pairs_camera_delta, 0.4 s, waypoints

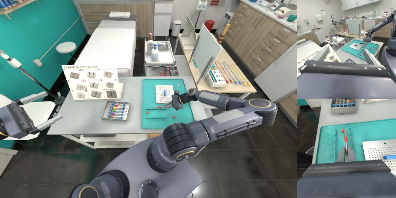R 132 57 813, -74 39 55, 0 -82 57, 9. L -380 26 410, 68 -50 53, 66 73 -18, 110. Base. Head -32 55. Camera 787, 0 -57 -82

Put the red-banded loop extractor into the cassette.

R: position x=-150 y=-18 z=+10 rotation rx=+0.2 ry=+1.1 rz=+2.0 grip=-8 | L: position x=-1 y=+0 z=+0 | base forward=+0 left=+0 turn_left=+0.0
